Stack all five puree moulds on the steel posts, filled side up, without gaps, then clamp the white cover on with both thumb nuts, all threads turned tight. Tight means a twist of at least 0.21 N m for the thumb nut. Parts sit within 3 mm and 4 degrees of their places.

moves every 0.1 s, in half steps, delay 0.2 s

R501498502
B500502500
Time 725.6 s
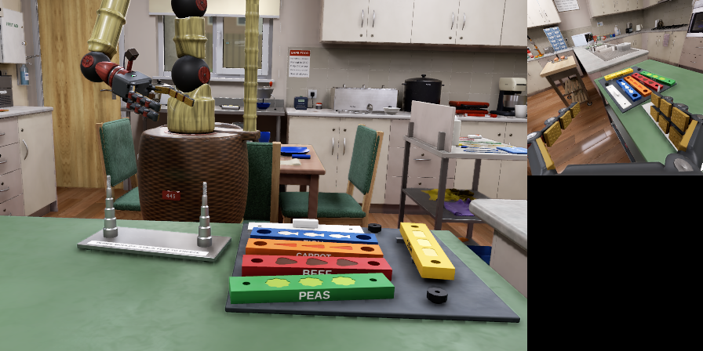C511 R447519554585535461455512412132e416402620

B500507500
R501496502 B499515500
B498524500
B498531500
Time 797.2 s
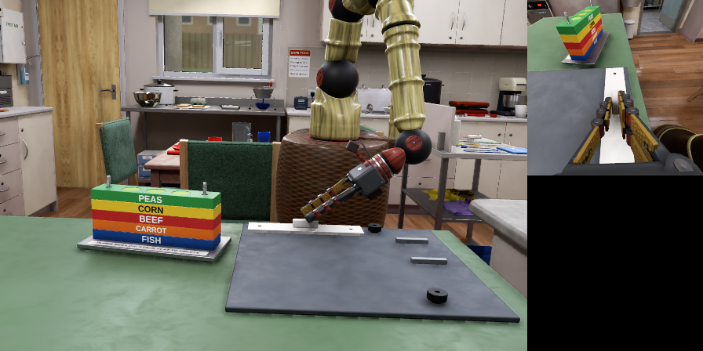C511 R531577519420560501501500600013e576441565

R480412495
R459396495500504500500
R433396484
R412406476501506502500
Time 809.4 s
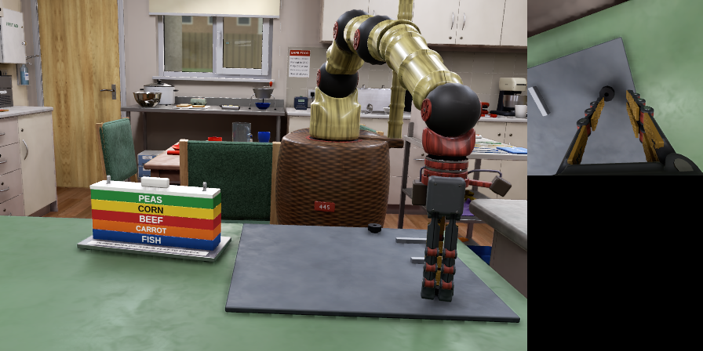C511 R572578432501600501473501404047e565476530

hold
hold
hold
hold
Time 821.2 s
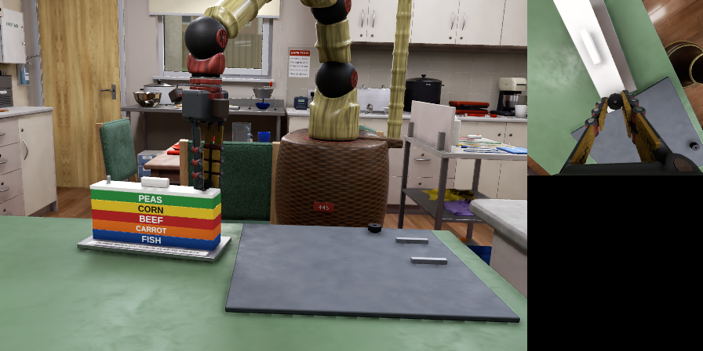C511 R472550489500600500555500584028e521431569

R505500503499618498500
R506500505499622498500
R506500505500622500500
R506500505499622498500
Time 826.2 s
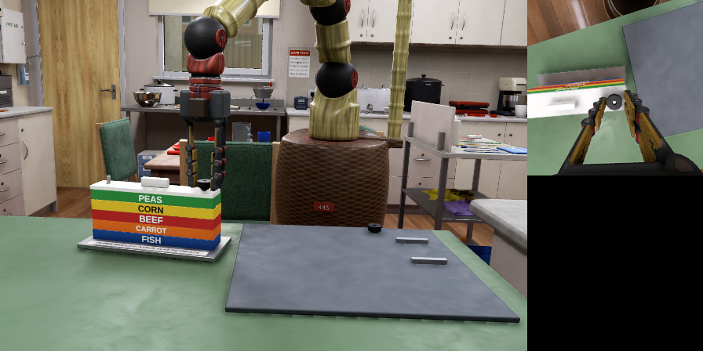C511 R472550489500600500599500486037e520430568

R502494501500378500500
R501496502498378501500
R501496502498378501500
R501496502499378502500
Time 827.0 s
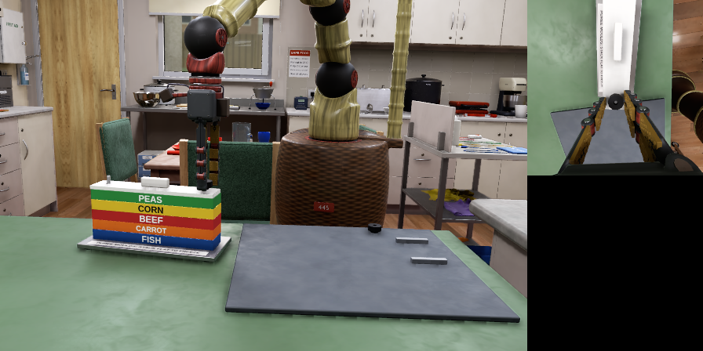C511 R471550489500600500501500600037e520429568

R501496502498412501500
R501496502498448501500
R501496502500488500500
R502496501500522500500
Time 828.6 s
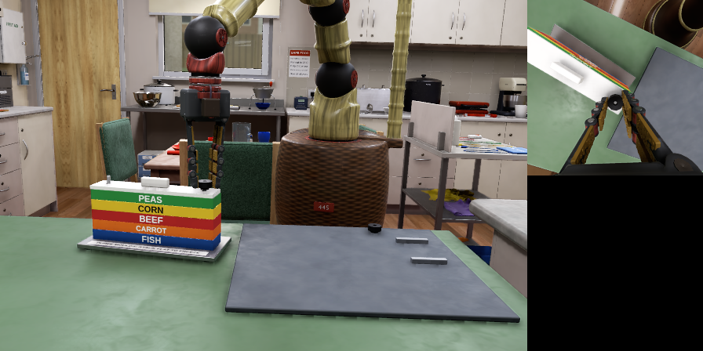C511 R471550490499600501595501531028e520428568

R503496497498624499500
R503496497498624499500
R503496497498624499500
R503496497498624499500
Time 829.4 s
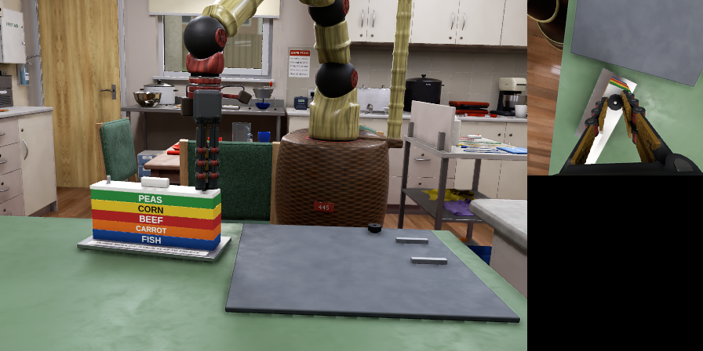C511 R472550490500600501518501402028e519428567

R501498498498624501500
R501498498498624501500
R502498499498624501500
R502498499498624501500
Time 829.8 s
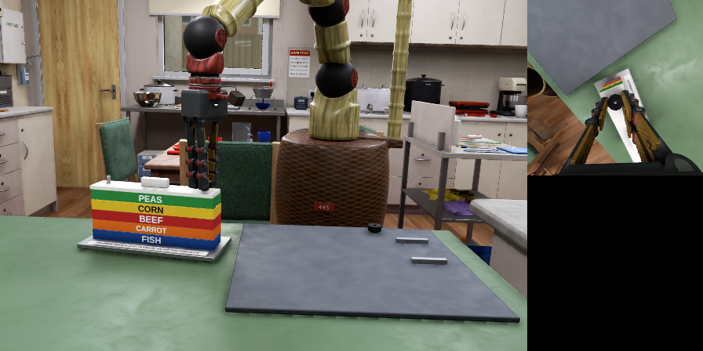C511 R472550490500600501430501429028e519428567

R502498499498622501500
R502498499498616501510
R502496499500590500508
R502496499500556500500
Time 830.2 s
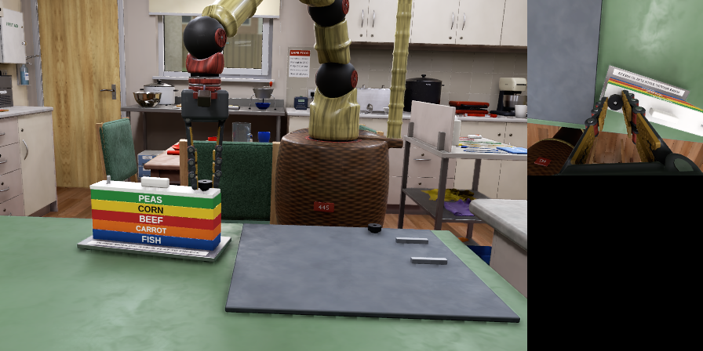C511 R472550490500600500400500495028e519428567

R502496501498526501500
Re507538508
Re506540507
Re504540505
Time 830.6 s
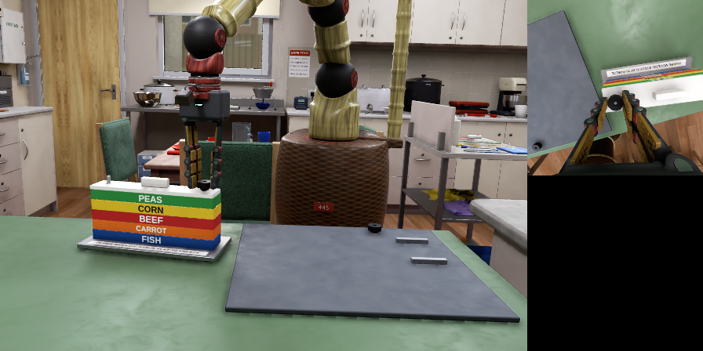C511 R471550489500600500405500530033e519428567

Re505540503
Re505540503
Re505542503
Re505542503
Re505542503
Re505542503
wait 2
R502498501500486500500
R502498501500468500500
R501496502500432500500
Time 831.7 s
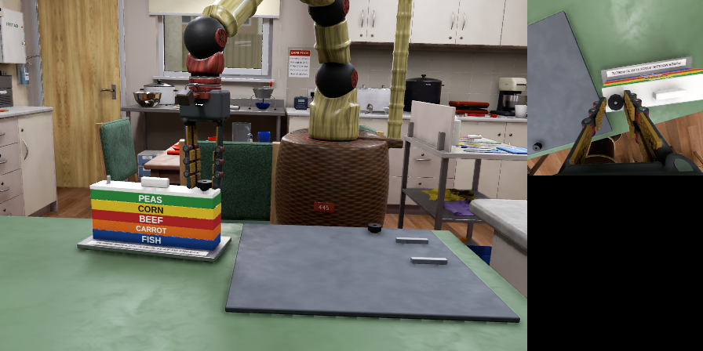C511 R472550489500600500404500529036e519428568

R501496502501400502500
R501496502501382502500
R502496501500378500500
R502496501500378500500
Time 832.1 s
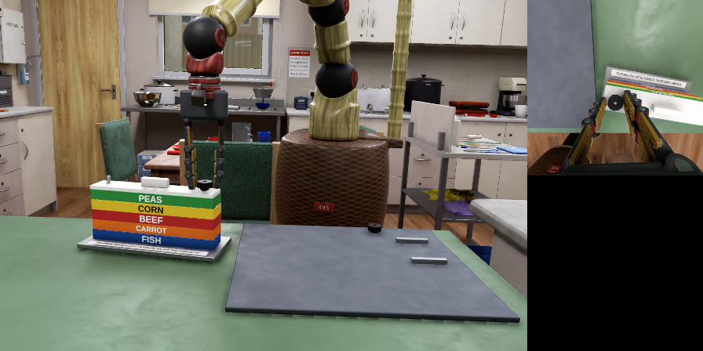C511 R471550489500600500401500487036e519428567

R503496503500378500500
R503498503500378500500
R501496502498378501500
R501498502498378501500
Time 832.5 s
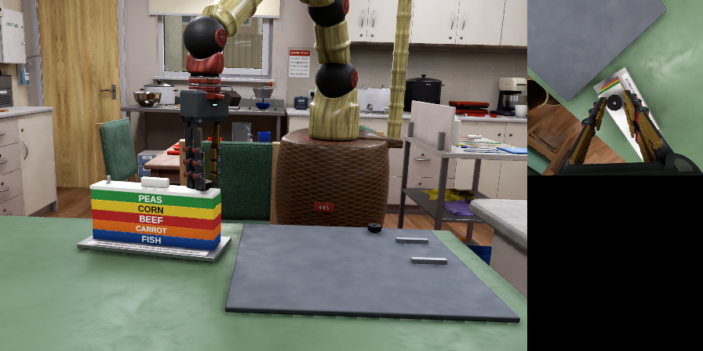C511 R472550489500600500444501417036e519428567

R501496502501378502500
R502496501501378502500
R502496501501378502500
R502496501500378500500
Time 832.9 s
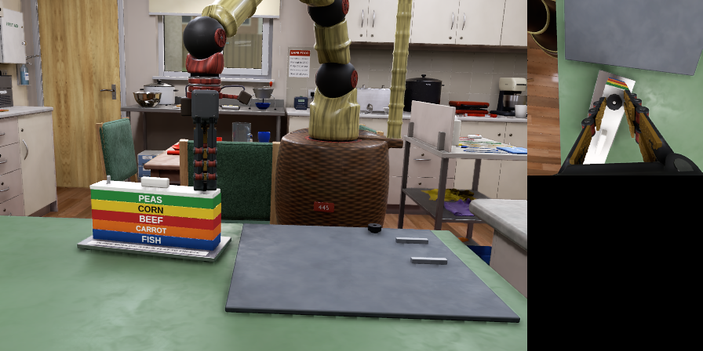C511 R471550489500600500525500403036e519427567

R501496502500378500500
R501496502498378501500
R501496502498378501500
R502496501501378502500
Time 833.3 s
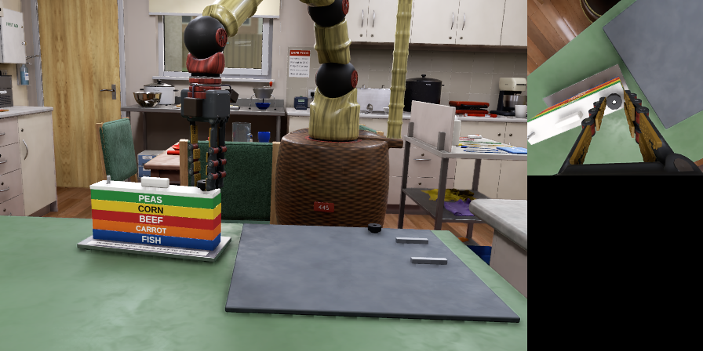C511 R472550489500600501589500455036e519427567

R502496501501378502500
R502496501501378502500
R501496502498378501500
R501496502498376501500
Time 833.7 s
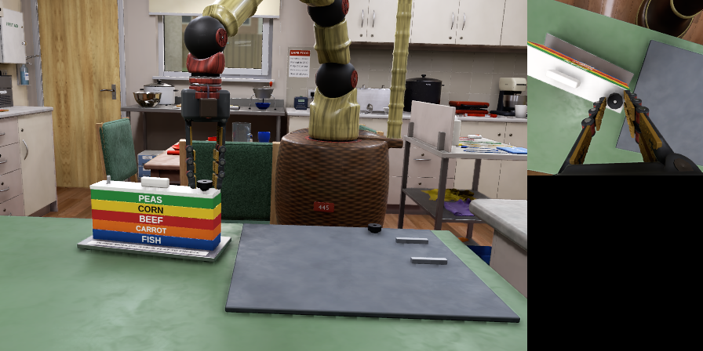C511 R472550489500600500593500538036e519427567

R501496504500378500500
R502496501501378502500
R502496501501378502500
R502496501498378501500
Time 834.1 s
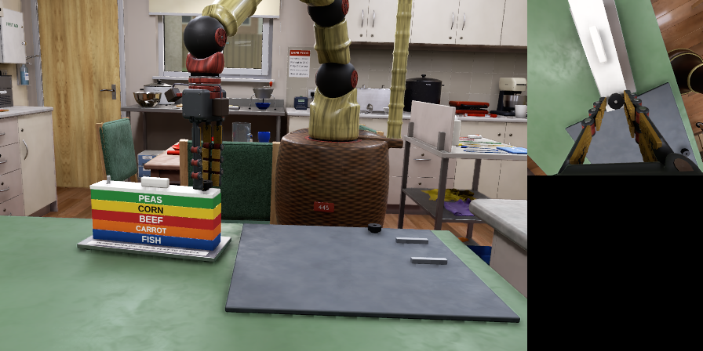C511 R471550489500600500523500597036e519427567

R503496503500384500481
R501496504500412500500
R502498501500446500500
R502498501498488501500
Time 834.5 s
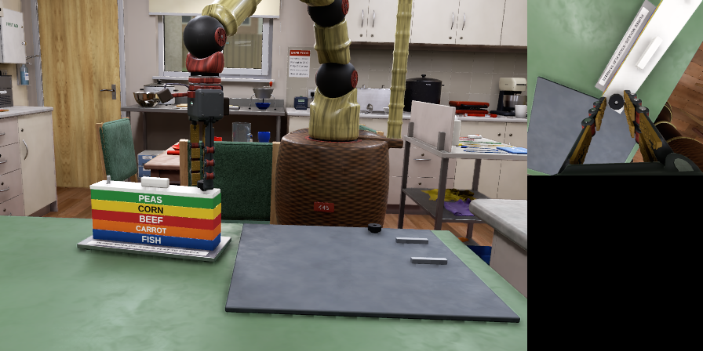C511 R472550489500600500452500588036e519427567

R502498501500522500500
R501496504500566500500
R502496499500600500500
R502496499500620500500
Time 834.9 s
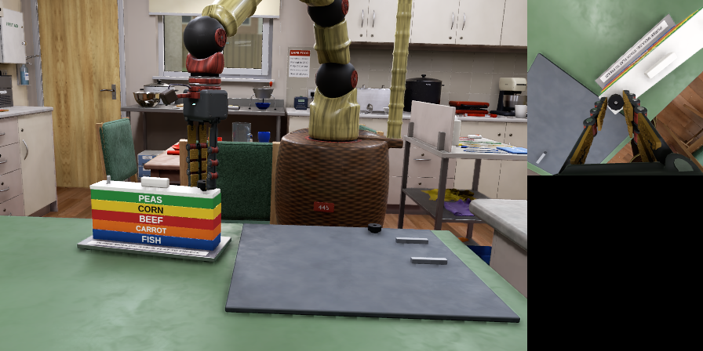C511 R471550490500600500438500579030e519427567

R502496499500622500500
R504496499500622500500
R504496499500622500500
R504496499499624498500
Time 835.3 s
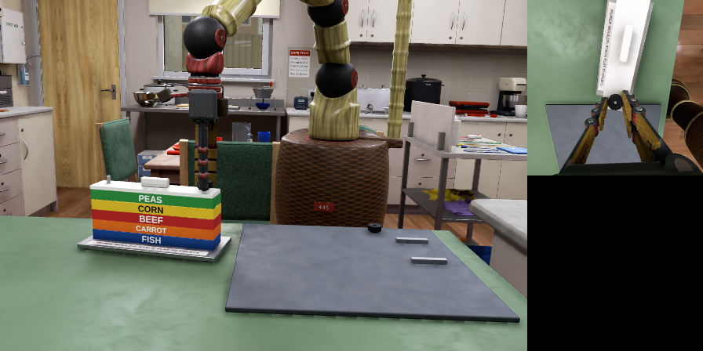C511 R471550490500600500509500600028e519427567

R504496499499624498500
R504496499499624498500
R504496499499622498500
R504496499499622498500
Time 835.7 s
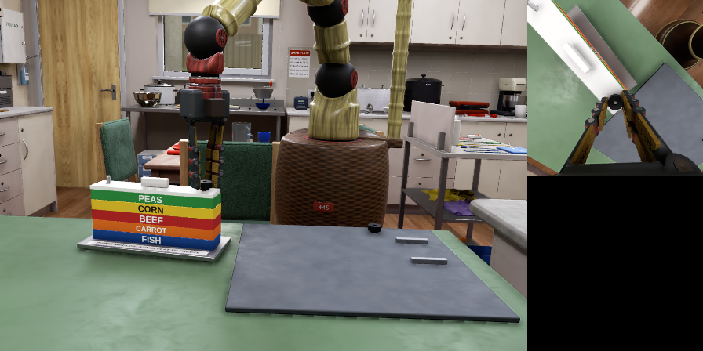C511 R471550490499600500581500559028e519427567

R504496499499622498500
R504496499498624499500
R503496497498624499500
R503496497498622499500
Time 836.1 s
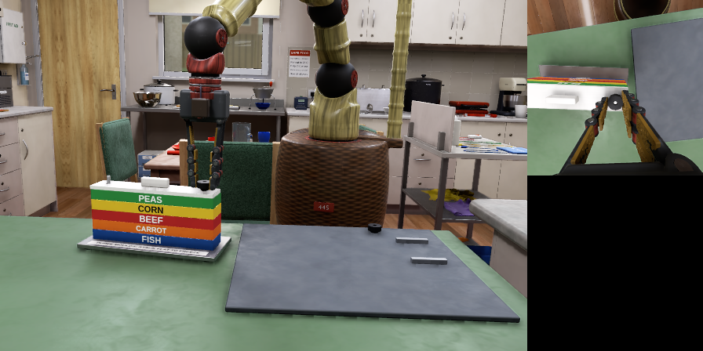C511 R471550490499600501598501478028e519427567

R503496497498622499500
R503496497498622499500
R503496497498624499500
R503496497498624499500
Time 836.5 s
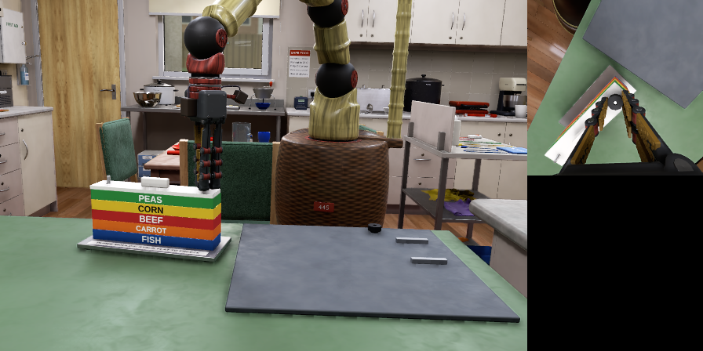C511 R471550490500600501548501412028e519427566

R501496498498622499500
R501496498498622501500
R501496498498622501500
R501496498498624501500
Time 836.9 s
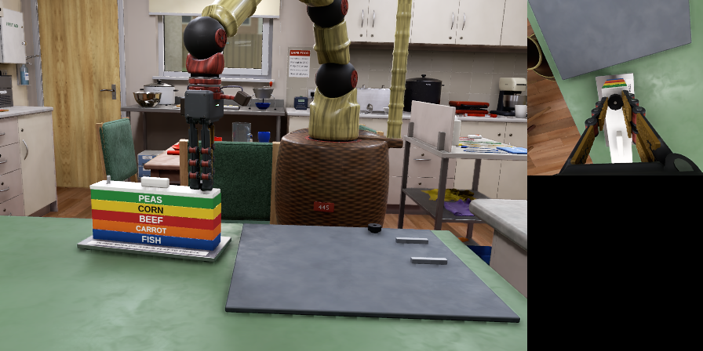C511 R471550490500600501465501406028e519427566

R501496498498624501500
R502496499498624501500
R502496499498616501510
R502496499498588501509
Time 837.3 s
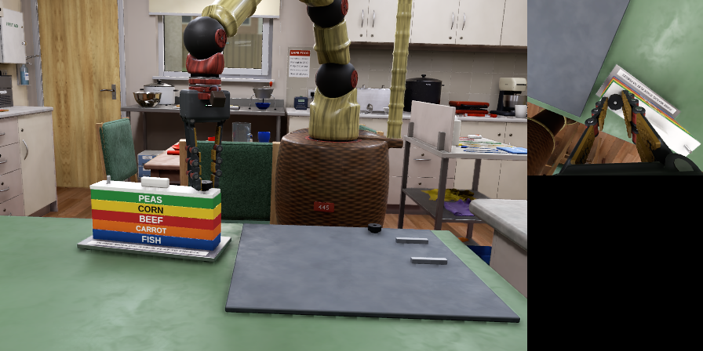C511 R472550490500600501406501465028e519426566

R502496499498556501500
R502496499500526500500
Re502520499
hold
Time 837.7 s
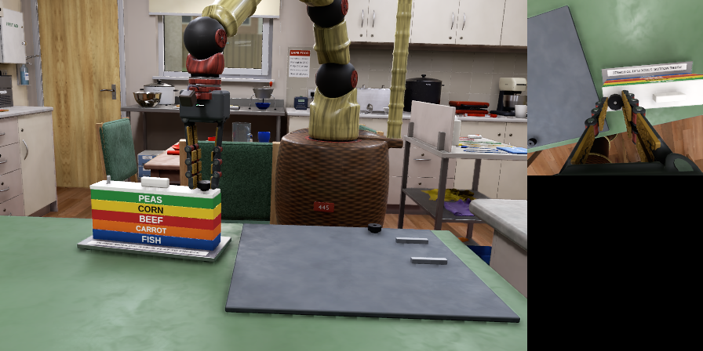C511 R472550489500600500404500529032e519426566

R501494504498500501500
hold
hold
R502498501
